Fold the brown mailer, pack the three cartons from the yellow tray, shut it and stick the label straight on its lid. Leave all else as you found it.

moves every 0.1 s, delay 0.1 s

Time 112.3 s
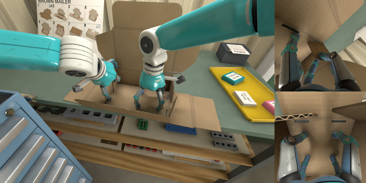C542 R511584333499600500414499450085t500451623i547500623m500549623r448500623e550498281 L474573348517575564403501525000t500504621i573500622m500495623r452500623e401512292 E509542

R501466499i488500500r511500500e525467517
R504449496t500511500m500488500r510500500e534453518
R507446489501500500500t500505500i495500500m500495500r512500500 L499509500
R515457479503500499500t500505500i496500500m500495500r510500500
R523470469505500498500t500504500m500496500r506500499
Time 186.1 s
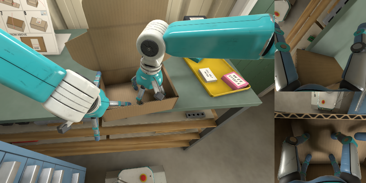C554 R508595319498600501416498554075t500456624i545500623m500544623r455500623e570519286 L466594304492590543400494493126t500603601i603500601m500397602r395500599e421495288 E494554

L500498501t500503496
Rt500499500 L496489499500500500500
L491480499501499499500r499500499
L489481504506498496500
L491488509512496494500
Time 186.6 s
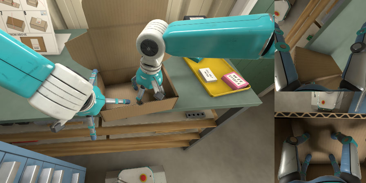C554 R508595319498600501416498554076t500455623i545500623m500544623r455500623e570519286 L463587305494587548400499490126t500604600i603500601m500396600r396500600e416491289 E494554

L493494510514495493500t500501499
Rt500499500 L495496512515495492500
L494497513515495492500
L494499512515495493500e493514492
L495503512514496493500e497515492
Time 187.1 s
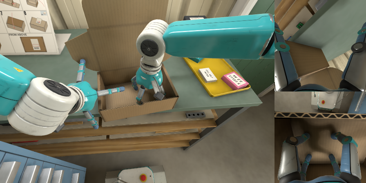C554 R508595319498600501416498554076t500455623i545500623m500544623r455500623e570519286 L460586312499572570403515483126t500604600i604500601m500396600r396500600e409497285 E494554

L496507510512497494500
Rt500499500 L497505506507498497500r498500497
L499501502502499499500
Lr498500497
hold
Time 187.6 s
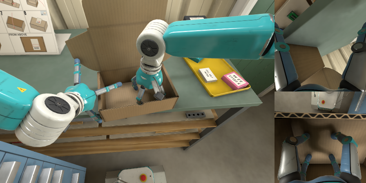C554 R508595319498600501416498554076t500455623i545500623m500544623r455500623e570519286 L459588314500565576404521482126t500604600i604500601m500396600r396500601e409501282 E494554

L500500500r497500496
L499504499
L498508498r496500495
L498509498
L499509499r498500497
L500508500r498500498
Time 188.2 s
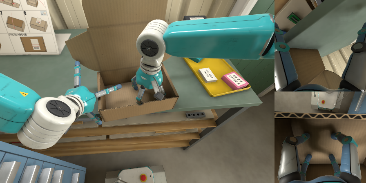C554 R508595319498600501416497554076t500455623i545500623m500544623r455500623e570519286 L458591314500565576404521482126t500604600i604500600m500396600r396500600e409504281 E494554

L499509500m500498498
Rt500499500 L498510500
L498510500m500498497
L497510500m500497496
hold
